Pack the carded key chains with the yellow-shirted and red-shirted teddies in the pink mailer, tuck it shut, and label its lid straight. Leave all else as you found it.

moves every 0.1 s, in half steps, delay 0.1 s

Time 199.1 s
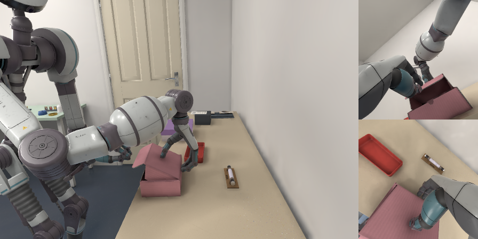C517 R491602461443582502582557498077t521509653i530606654m506606654e407562396 L443596462595532498468595500000t520449652i531435654m506436655e345610573

Rt501501500 L528510496
L530508498
L522506500
Rt501501501 L518506498
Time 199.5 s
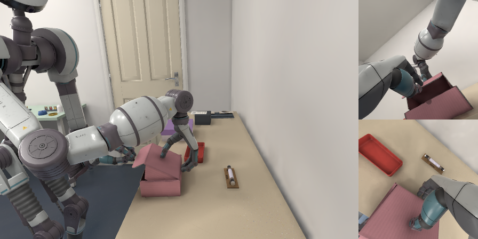C517 R491602461443582502582557498077t521509653i530606654m506606654e407562396 L448597461595531498469595500000t520449652i531435654m506436655e348610572

L518506498
R500502500499500504500t501501501 L518508500i499505499
R500502500499500506500 L516508501501500504500t501496499i499506499m500501499
R500502502501500506500 L518510500501500506500t502495499i499504499
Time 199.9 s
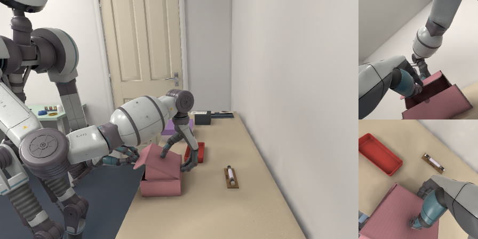C517 R491602461441581501581559498075t522511654i530606654m506606654e407561397 L451599461595532498468595500000t519449653i531436654m506436655e350610572

R500500502501500504500 L520510500500500508500
L522512500500500512500t502494498i499505498
Rt500498499i500498500 L522512500501500514500t503493498i499503498
Rt500502499i500495500m500498500 L522508500501500514500t503493498i499504498m500501499
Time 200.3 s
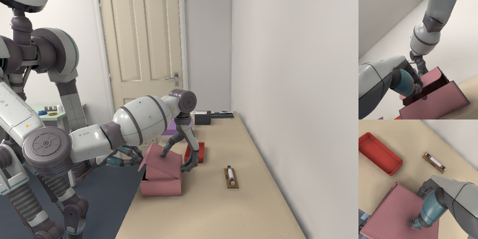C517 R491602461439580502580561498076t522510654i530607654m506607654e409561398 L455601461592538498462592501000t519449653i530437655m506436654e350610570

Rt500504499 L522502498501500514500t503491498i500505498m500502499
Rt499500500i500500501m500499500 L522498500501500516500i500506498
Rt499498500 L518498500501500514500t503490497i500506498m500503499
L516500501500500508500t503492497i499505498m500502499
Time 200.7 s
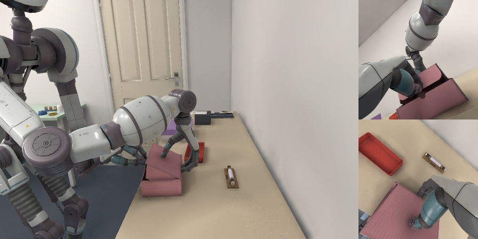C517 R491602461440580502580560498075t522511653i530607655m506607654e409561398 L459602461588548498452588501000t519448653i530437654m506436654e349611568

Rt500498500 L514500499
L510500500
Rm499499500
Ri500498499 Lt502498499i501500500m501500500
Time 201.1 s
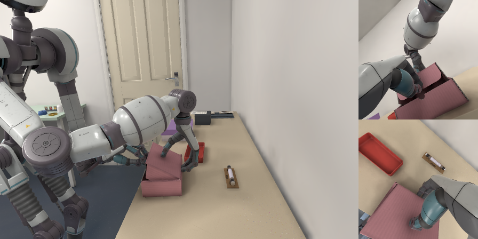C517 R491602461440580502580560498077t521510653i530607655m506607654e409561398 L461602461587550497450587501000t519448653i529437654m506437654e350611567

Lm500500501
Lm499500500
R496504501499500496500t500499500 L504502499m500500499
R494504499500500490500 L506502499t501498499i500499500m500500499
R492504500500500488500m501498500 L504502499
